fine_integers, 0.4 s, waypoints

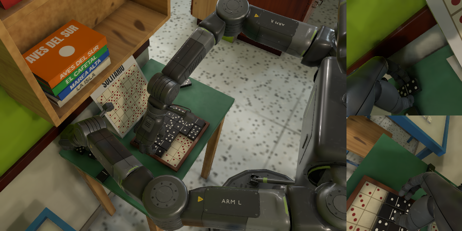R 504 68 51, -7 -20 -98, 33 92 -21, 35, tips 15 21 124, 24 71 125, 6 71 125, -10 42 57, -22 41 52. L 746 142 18, 0 0 -100, -99 13 0, 24, tips 15 -26 124, 24 -65 126, 6 -65 126, -10 -40 66, -21 -40 59. Base. Camera 301 473 877, 19 -53 -83, -94 -34 0
50390,6797,5118,-5336,-30457,3208,3466,1464,2143,12427,2444,7089,12550,620,7130,12484,-990,4236,5692,-2198,4115,5231,74610,14179,1786,-20658,23661,39,2446,1487,-2561,12436,2369,-6511,12550,603,-6502,12562,-989,-4006,6556,-2118,-3953,5874,0,0,0

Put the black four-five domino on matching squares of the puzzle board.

50641,-2373,5699,-13454,-27605,2143,3647,1473,2028,12429,2344,7238,12550,617,7227,12482,-984,3917,6371,-2082,3896,5927,73240,13564,5040,-21392,23058,218,860,1668,-4205,12040,2269,-5811,12350,603,-5702,12262,-984,-3999,6027,-2039,-4060,5450,7,11,1
